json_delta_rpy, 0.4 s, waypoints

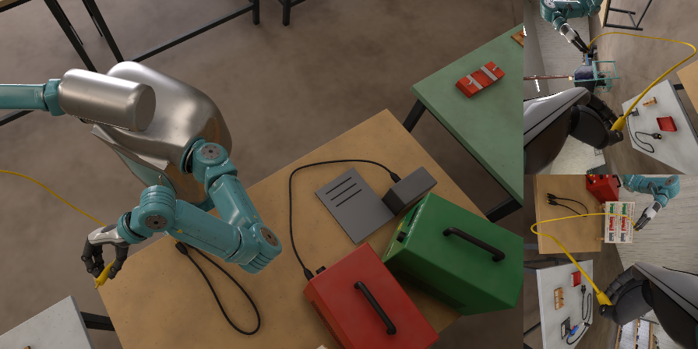R 450 -230 503, 69 -11 -72, 14 99 -1, 12, tips 15 33 124, 20 61 125, 4 60 125. L 451 229 503, 70 12 -70, -18 98 0, 12, tips 15 -32 125, 21 -59 126, 4 -58 126. Base. Camera 417 608 1334, -36 -21 -91, -48 88 -1

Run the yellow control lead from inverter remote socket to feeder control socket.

{"right": {"position": {"x": -0.2, "y": 0.0, "z": 0.1}, "grip": 0.00, "thumb": {"thumb_x": 0.6, "thumb_y": 12.3, "thumb_z": -4.0}, "index": {"index_x": -0.4, "index_y": -9.1, "index_z": -3.0}, "middle": {"middle_x": 0.2, "middle_y": -3.3, "middle_z": -1.2}}, "left": {"position": {"x": -0.1, "y": 0.2, "z": 0.3}, "rotation": {"roll": 0.0, "pitch": 0.0, "yaw": -0.1}, "grip": 0.00, "thumb": {"thumb_x": 1.2, "thumb_y": -17.3, "thumb_z": -5.1}, "index": {"index_x": -0.6, "index_y": 11.6, "index_z": -4.0}, "middle": {"middle_x": 0.4, "middle_y": 6.5, "middle_z": -2.8}}, "base": {"forward": -1.2, "left": 1.4, "turn_left": 0.3}}
